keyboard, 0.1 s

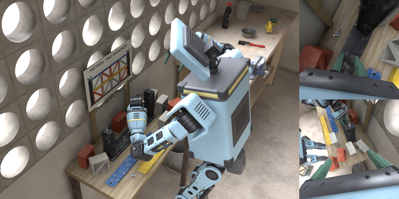R 160 1140 1788, -38 82 -43, -74 0 67, 110. L -60 1371 1547, 2 92 40, 95 11 -31, 33. Base. Camera 1453, 1 62 78, 100 -1 0

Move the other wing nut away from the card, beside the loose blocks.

L> a9 f2 w22 k1 q1 j1
